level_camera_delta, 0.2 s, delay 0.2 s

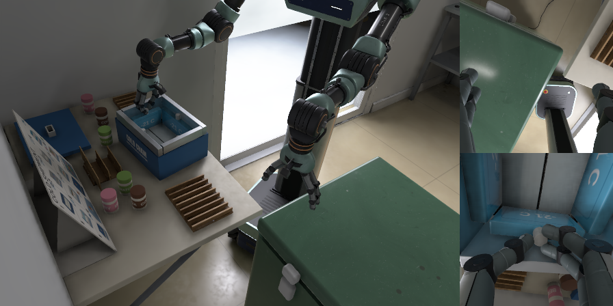R -255 825 1173, -13 99 4, -59 -4 -81, 7, tips 0 -11 145, 12 14 146, -12 12 146. L 208 720 686, 0 100 0, -81 0 58, 126, tips 0 75 145, 12 -74 147, -12 -74 147. Base. Camera 1806, 4 66 75, 100 -7 0

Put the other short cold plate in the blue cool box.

R493461499498507499514t500493500i500504500m500506500 L499500500 B500500500
